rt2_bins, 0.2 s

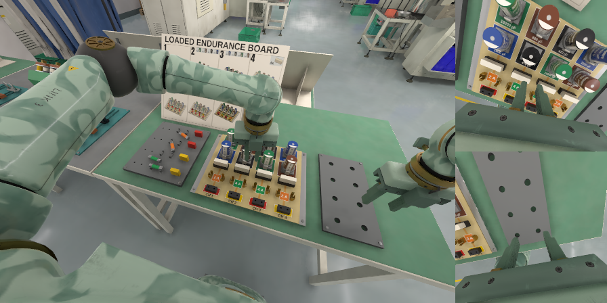R 418 -284 103, 0 0 -100, 0 -100 0, 49. L 476 47 90, 0 0 -100, 20 -98 0, 19. Base. Head 17 50. Camera 146 23 495, 62 19 -76, 29 -96 0

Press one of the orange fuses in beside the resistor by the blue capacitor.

0 128 128 128 128 128 128 141 131 166 128 128 127 140 211 128 128 128 128 128
